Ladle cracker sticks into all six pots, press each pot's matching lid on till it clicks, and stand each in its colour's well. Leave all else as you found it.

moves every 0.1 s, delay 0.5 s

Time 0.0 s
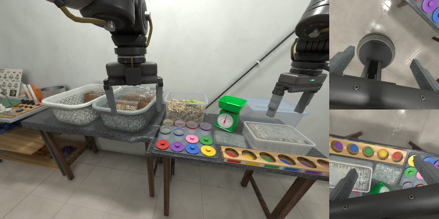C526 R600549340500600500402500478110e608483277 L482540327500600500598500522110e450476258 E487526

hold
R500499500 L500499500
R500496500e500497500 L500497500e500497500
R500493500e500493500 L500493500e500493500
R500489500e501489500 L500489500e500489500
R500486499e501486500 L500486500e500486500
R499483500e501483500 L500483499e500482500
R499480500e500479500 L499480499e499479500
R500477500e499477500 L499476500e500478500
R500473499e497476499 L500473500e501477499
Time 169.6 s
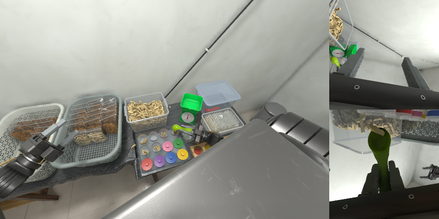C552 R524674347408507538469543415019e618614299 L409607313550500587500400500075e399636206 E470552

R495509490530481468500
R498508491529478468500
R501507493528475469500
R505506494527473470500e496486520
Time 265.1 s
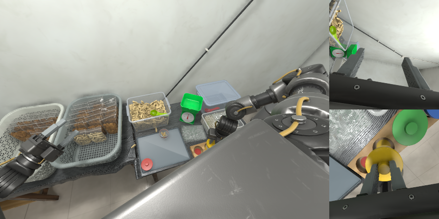C552 R575682327500600499597500474022e621570333 L409607313550500587500400500075e399636206 E470552

R500509500
R500504499
R500502499
hold
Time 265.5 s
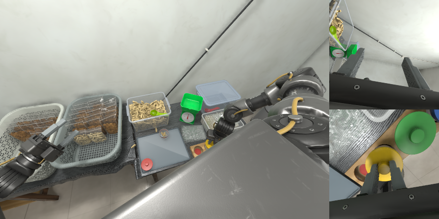C552 R576691328500600500597500474022e618574334 L409607313550500587500400500075e399636206 E470552

hold
R500502500499500500512
hold
hold
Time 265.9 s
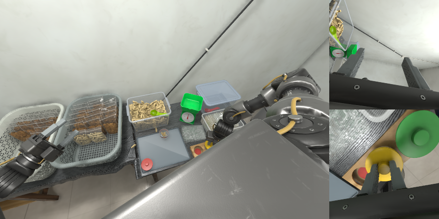C552 R576693328500600501597500474022e618575335 L409607313550500587500400500075e399636206 E470552

hold
R500500499
R500496499
R499489499
R494481499
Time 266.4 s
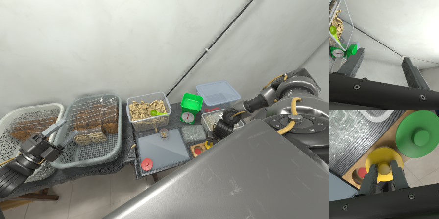C552 R576693328500600500597500474034e618575335 L409607313550500587500400500075e399636206 E470552

R486478497
R473483492
R460492489
R451498488
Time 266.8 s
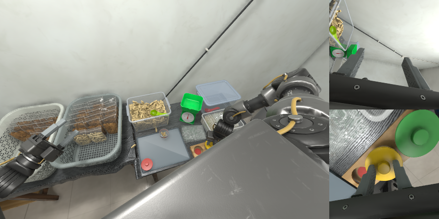C552 R576691328500600500597500474034e618574334 L409607313550500587500400500075e399636206 E470552

R447502487e448523529
R447503486
R447503485
R447502485
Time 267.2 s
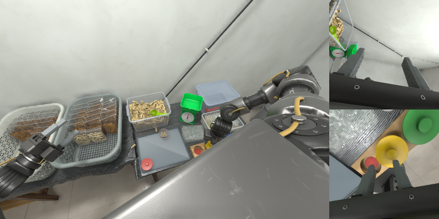C552 R566684325500600500597500474034e614575338 L409607313550500587500400500075e399636206 E470552

R447502486
R447502486
R447503485
R447502486e432511501
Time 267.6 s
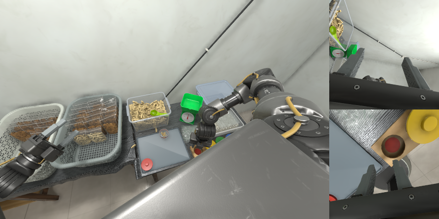C552 R544686320500600500597500474034e592585348 L409607313550500587500400500075e400636206 E470552

R447502486
R447502486
R447503485
R447502485
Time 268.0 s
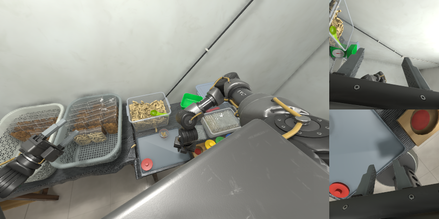C552 R523687314500600500597500474034e565593352 L409607313550500587500400500075e400636206 E470552

R448502485
R449502486e447496484
R454502487500499500500e449489485
R465501491e463491487
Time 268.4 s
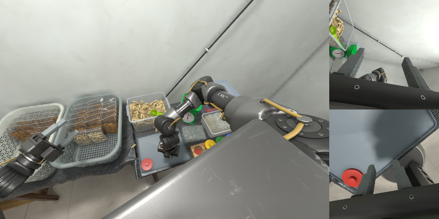C552 R501687308500600500597500474034e540596350 L409607313550500587500400500075e400636206 E470552

R477501494
R489500498
hold
hold
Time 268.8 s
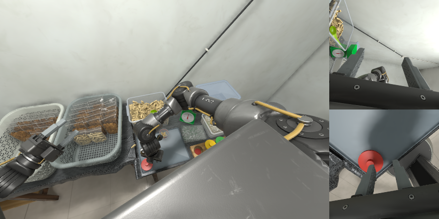C552 R478689302500600500597500475034e519595344 L409607313550500587500400500075e400636206 E470552

R500500500
hold
R499504500
R499512502
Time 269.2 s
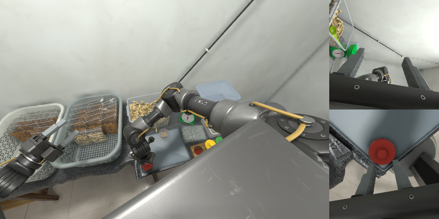C552 R474689301500600500597500475034e513595341 L409607313550500587500400500075e400636206 E470552

R499521503
R498529502
R498532501
R499528500
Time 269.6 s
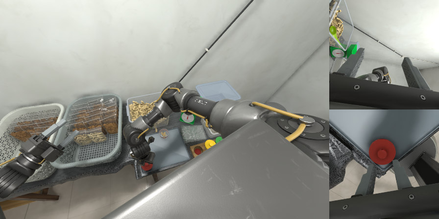C552 R474690301500600500597500475034e513595341 L409607313550500587500400500075e400636206 E470552

R500521500
R500513500
R500507500
R500502500
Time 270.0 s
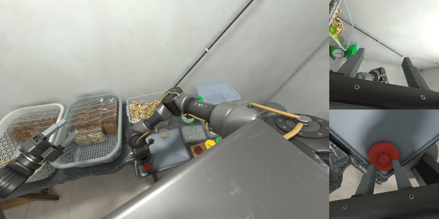C552 R473702302501600500597499475034e514601337 L409607313550500587500400500075e400636206 E470552

hold
hold
R500500500500500500466
hold
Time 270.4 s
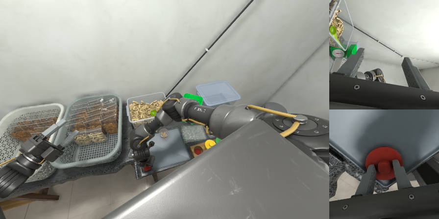C552 R473707302500600500597500475034e514605335 L409607313550500587500400500075e400636206 E470552

hold
hold
hold
hold
R501496500
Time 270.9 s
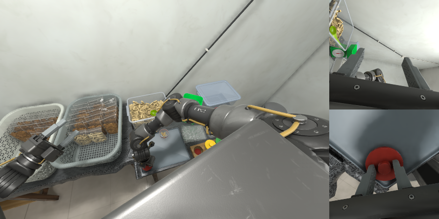C552 R473707302500600500597500475023e514605335 L409607313550500587500400500075e400636206 E470552

R501489500
R500478500
R501466500e497480513
R504461506e500475518
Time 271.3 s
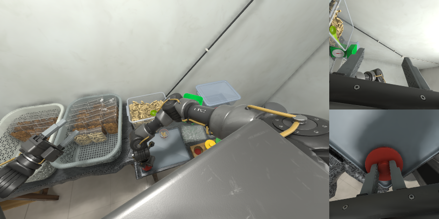C552 R473707302500600500597500475022e514605335 L409607313550500587500400500075e400636206 E470552

R509465515
R516475526
R522486536
R527494543
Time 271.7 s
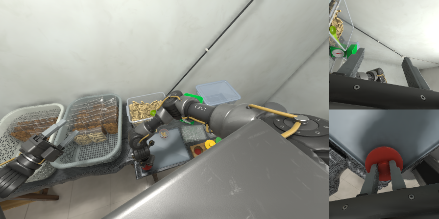C552 R473696302500600500597500475022e514600338 L409607313550500587500400500075e400636206 E470552

R528497546500501500500
R528497547
R528497546e539484516
R527496545e537483514
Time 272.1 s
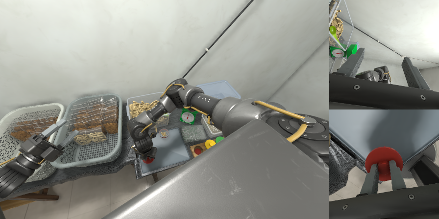C552 R480687314500600500597500475022e521592347 L409607313550500587500400500075e400636206 E470552

R527497543e534485511
R522498536
R516499526
R508499515
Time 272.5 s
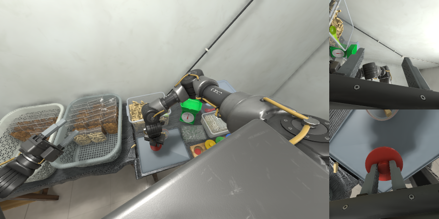C552 R492686333500600500597500474022e537586354 L409607313550500587500400500075e400636206 E470552

R503499506
R500499501
hold
hold
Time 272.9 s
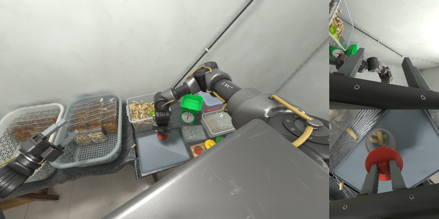C552 R500685346500600500597500474022e548581358 L409607313550500587500400500075e399636206 E470552

hold
hold
hold
hold
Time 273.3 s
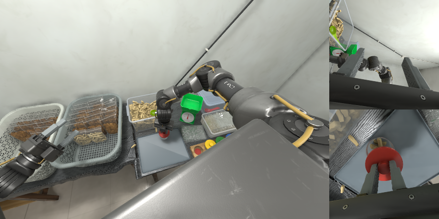C552 R500685347500600500597500474022e549581358 L409607313550500587500400500075e400636206 E470552

hold
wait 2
R500505507500500501500
R499510513
R499513512
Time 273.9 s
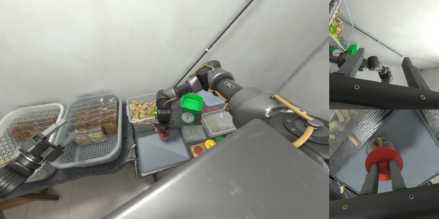C552 R500685347500600500597500474022e549581358 L409607313550500587500400500075e400636206 E470552

R499513507
R500511502
R500509500
R500508499
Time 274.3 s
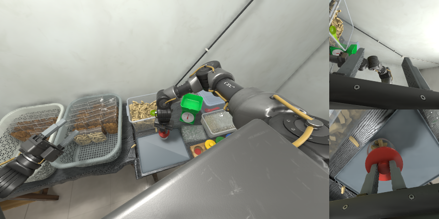C552 R500687350499600500597501474022e550582358 L409607313550500587500400500075e399636206 E470552

R500509499
R500510500
R500511500
R500512500
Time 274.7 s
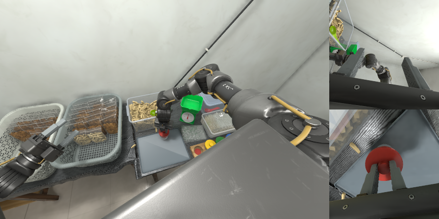C552 R500691351499600500597501474022e549584357 L409607313550500587500400500075e400636206 E470552

R500510500
R501503500
R501493500
R501476500
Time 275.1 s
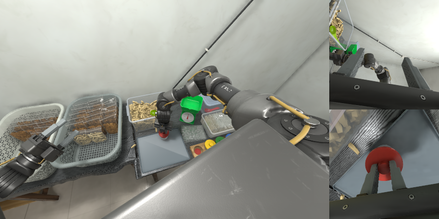C552 R500693352499600500597501474022e548586357 L409607313550500587500400500075e399636207 E470552

R500459500e506472510
R500455499
R501461499
R500477500
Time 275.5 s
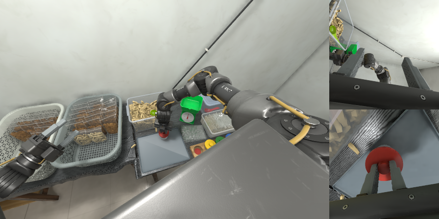C552 R500691350499600500597501474022e549585356 L409607313550500587500400500075e400636205 E470552

R500491501
hold
R500500500
hold
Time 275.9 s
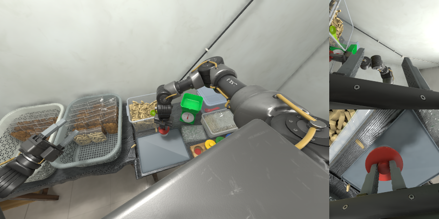C552 R500676351499600500597501474022e552575360 L409607313550500587500400500075e399636206 E470552

hold
hold
hold
hold
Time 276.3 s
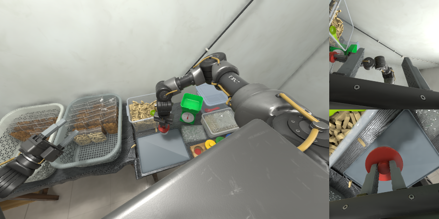C552 R500674351499600500597501474022e552573360 L409607313550500587500400500075e399636206 E470552

hold
hold
hold
hold
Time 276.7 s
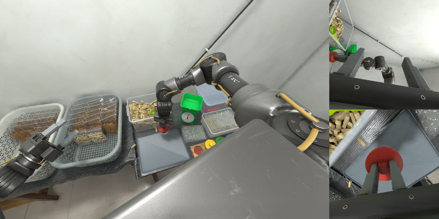C552 R500674351499600500597501474022e552574360 L409607313550500587500400500075e399636206 E470552

hold
hold
R507500496
R516501492
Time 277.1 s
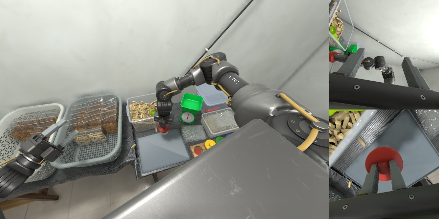C552 R500674351499600500597501474022e552574360 L409607313550500587500400500075e399636206 E470552

R529503484
R540504478
R547505474
R549505474e543502494
R550506473e545502492
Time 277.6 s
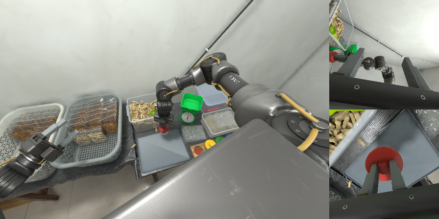C552 R502674350499600500597501474022e555574360 L409607313550500587500400500075e400636206 E470552

R550505473e546502489
R550505472e547503486
R550505472e548502483
R549506474e548501480
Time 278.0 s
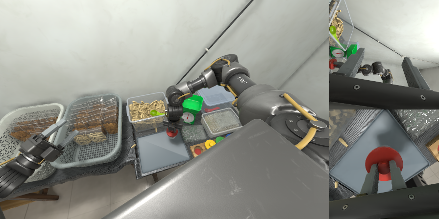C552 R518676341499600500597501474022e570575358 L409607313550500587500400500075e399636206 E470552

R545505476e546499479
R534503481e537498482
R522502487500500501500e525497486
R511501494e512498492
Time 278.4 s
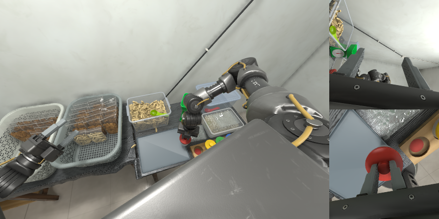C552 R538678330499600500597501474022e589577353 L409607313550500587500400500075e400636206 E470552

hold
hold
hold
R500500500
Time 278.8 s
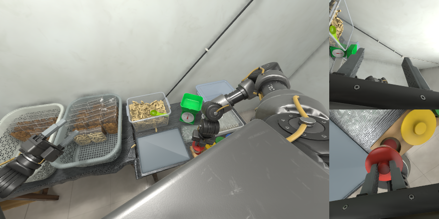C552 R554680321499600500597501474022e603576345 L409607313550500587500400500075e399636206 E470552

hold
hold
hold
R501504503
